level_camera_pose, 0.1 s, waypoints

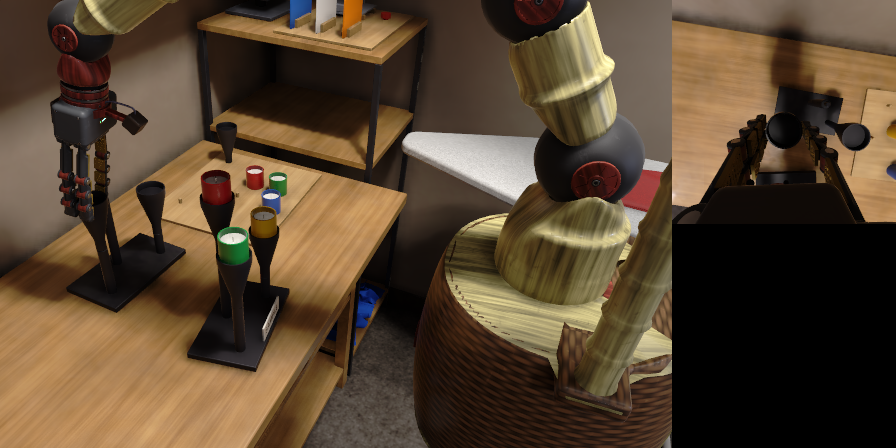R -376 506 769, -17 99 3, 21 0 98, 51. Base. Camera 728, 3 57 82, 100 -5 0
R406627442483599503521500598051 B500500500

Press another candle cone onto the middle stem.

R406629442483599503521500598040 B501500500
